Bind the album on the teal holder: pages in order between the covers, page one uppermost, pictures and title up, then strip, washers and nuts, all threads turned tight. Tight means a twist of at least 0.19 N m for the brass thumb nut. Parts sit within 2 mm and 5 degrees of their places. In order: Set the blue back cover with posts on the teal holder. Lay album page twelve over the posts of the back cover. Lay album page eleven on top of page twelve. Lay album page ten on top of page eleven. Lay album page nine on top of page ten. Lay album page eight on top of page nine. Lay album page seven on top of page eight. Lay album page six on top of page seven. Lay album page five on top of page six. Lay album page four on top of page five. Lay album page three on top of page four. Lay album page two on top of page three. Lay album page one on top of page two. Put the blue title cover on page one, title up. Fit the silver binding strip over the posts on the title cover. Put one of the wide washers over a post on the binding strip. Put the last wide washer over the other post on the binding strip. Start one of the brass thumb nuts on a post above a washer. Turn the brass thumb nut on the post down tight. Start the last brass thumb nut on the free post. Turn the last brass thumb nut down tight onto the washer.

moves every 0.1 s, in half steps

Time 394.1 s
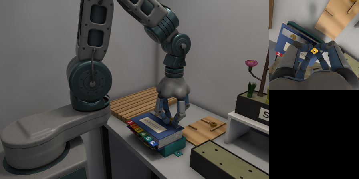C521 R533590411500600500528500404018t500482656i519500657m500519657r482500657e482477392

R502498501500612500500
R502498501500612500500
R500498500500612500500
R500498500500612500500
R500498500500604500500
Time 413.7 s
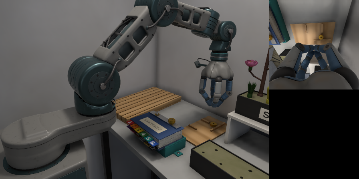C521 R578584430497599487598501481005t500488657i512500657m500512657r487500657e519501407

R528546515r501500500
R510544503499496497500t500500501r500500501
R504538500i499500500
R502528501501500498500r501500500
R500516500
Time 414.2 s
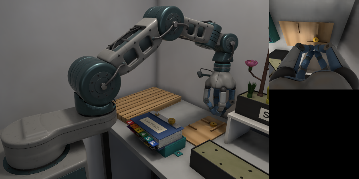C521 R582595432498599486599500486006t500488658i513500658m500513658r487500658e523509410

R498506499
hold
hold
hold
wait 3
R499514497
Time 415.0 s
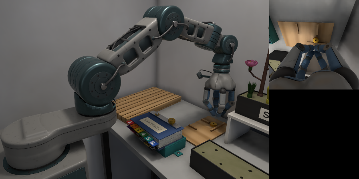C521 R582596432498599486599500485006t500488658i513500658m500513658r487500658e523509410

R499528497
R499530497
R500524500
R500516500
R500510500
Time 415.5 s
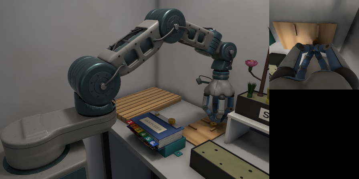C521 R582602432498599486599500485006t500488658i513500658m500513658r487500658e524511410

hold
hold
hold
R500502500
R500506500
R500510500
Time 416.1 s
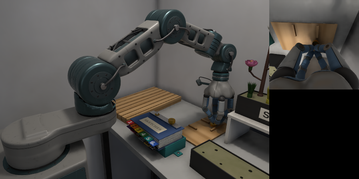C521 R582604432498599486599500485006t500488658i513500658m500513658r487500658e524511410

R500510500
R500510500
R500510500
R500510500
R500510500
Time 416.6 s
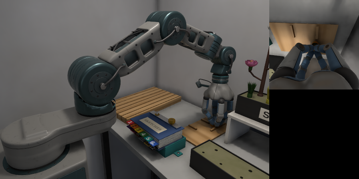C521 R582606432498599486599500485006t500488658i512500657m500513658r487500658e525512411

R501498498
R501498498
hold
hold
hold
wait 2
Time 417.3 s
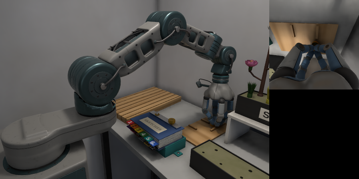C521 R582606432498599486599500485006t500488658i512500658m500513658r487500658e525512410

R500502500
R498502499
R488502498
R477502497
R471502498
R471502498
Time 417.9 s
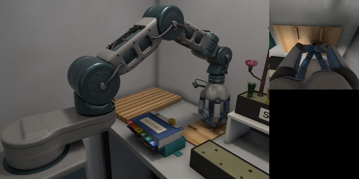C521 R577606432498599486599500485006t500488658i512500657m500513658r487500658e523509410

R471502498
R471502495
R471502495
R472502496
R485502499
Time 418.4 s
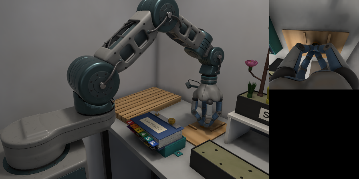C521 R570606431498599486599500485006t500488658i512500657m500513658r487500658e519503410

R494502499
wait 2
Ri501500501
hold
R501496503500488500500t500489499i513500500m500511499r490500500
R501488503502466501500t500487500i519500500m500513499r487500500
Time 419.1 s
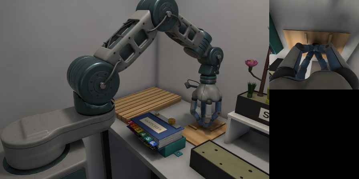C521 R570605431499599486599500489009t500486658i514500658m500514658r486500658e518502410

R501486503504452502500t500488500
R502492501504450502500i506500500
R501498503506448501500
R500500504506442501500i497500500
R499498502504440502500
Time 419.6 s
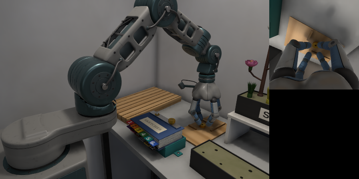C521 R570604432503600491593500536033t500474658i527500658m500525657r474500658e517499406

R501500503503438504500
R503500504505438503500
R502498501505438503500
R499498502504438505500
R500500504502440505500
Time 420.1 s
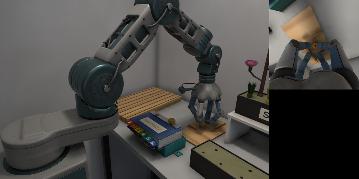C521 R570603432504600497558500581033t500474658i526500657m500526657r474500658e517498403

R501502503502442505500
R501500503503444504500
R502498501503452504500
R501500503503462504500
R501500503501472503500
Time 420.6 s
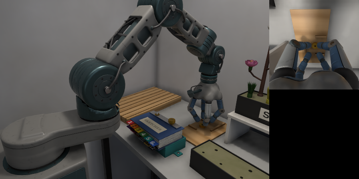C521 R570603433501600500514500599033t500474658i526500657m500526657r474500658e519499401

R500500500500482500500
R500500500500492500500
hold
hold
hold
hold
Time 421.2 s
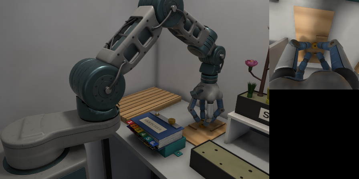C521 R570604433500600500506500600033t500474658i526500657m500526657r474500658e520499400

hold
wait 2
R498500499500472500500
R496500498500446500500
R496500498500438500500
R497500501500436500500
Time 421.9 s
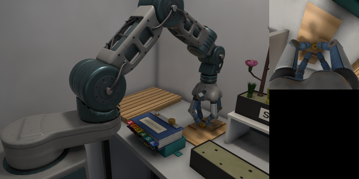C521 R570604433500600500470500595033t500474658i526500657m500526657r474500658e520499400

R497500501500436500500
R498500499500436500500
R498500499500436500500
R497500501500438500500
R497500501500442500500
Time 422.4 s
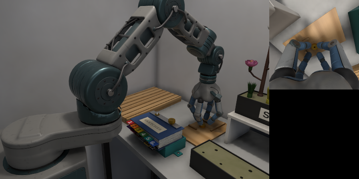C521 R569604433500600500422500562033t500474658i526500657m500526657r474500658e520499398

R498500499500446500500
R498500499500456500500
R498498499500466500500
R498498499500476500500
R500500500500486500500
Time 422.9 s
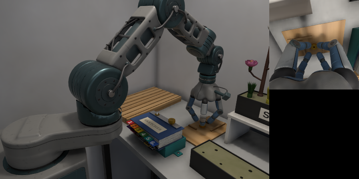C521 R569603433500600500405500532033t500474658i526500657m500526657r474500658e520499397

hold
R500500500
hold
R500500500500500500500
R500500500
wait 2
R501514498
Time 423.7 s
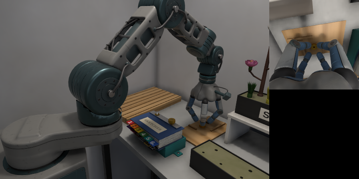C521 R569604433500600500405500531033t500474658i526500657m500526657r474500658e520499397

R501528498
R501528498
R500518500
R500508500
hold
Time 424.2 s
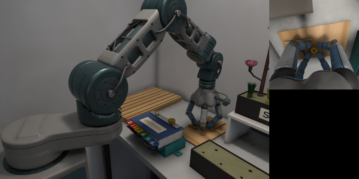C521 R569609433500600500405500531033t500474658i526500657m500526657r474500658e522502398

hold
R500500500
Rt500506500i495500500m500495500r505500500
hold
Rt500506500i495500500r506500500
Rt500506500i495500500m500495500r506500500
Rt500501500i495500500m500499500r506500500
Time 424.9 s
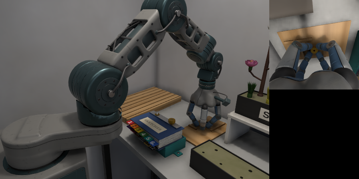C521 R569609433500600500405500531022t500480659i521500658m500521658r479500658e522502398

Rt500504498i495500498m500495498r505500498
Rt500509495i487500493m500486493r513500493
Rt500515492i479500488m500479488r521500487
Rt500515492i478500487m500477487r523500486
Rr522500487
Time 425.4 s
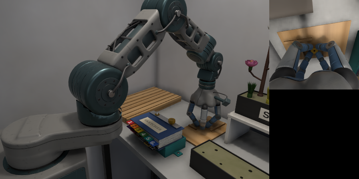C521 R569609433500600500405500531019t500482657i519500657m500520657r481500657e522502398

hold
hold
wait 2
R500494500
R500472500
R500448500
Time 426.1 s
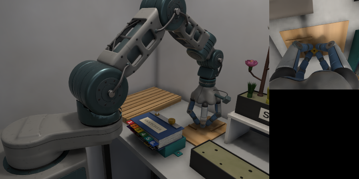C521 R569605433500600500405500531019t500482657i519500657m500520657r481500657e521501398

R498434499
R500432500
R500434500
R500436500
R492444498499496502500
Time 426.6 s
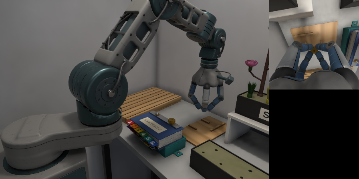C521 R569587433500600500405500531019t500482657i519500657m500520657r481500657e516493394

R479452498499492502500
R447464494500478500500
R414474487500464500500
R389486483500456500500
R380496483499452502500
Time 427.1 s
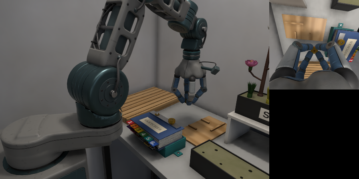C521 R548580430501600500400501503019t500482657i519500657m500520657r481500657e503484387

R384500483499452502500
R394500486499456502500
R411500488499464502500
R431500490499472502500
R454500493499482502500
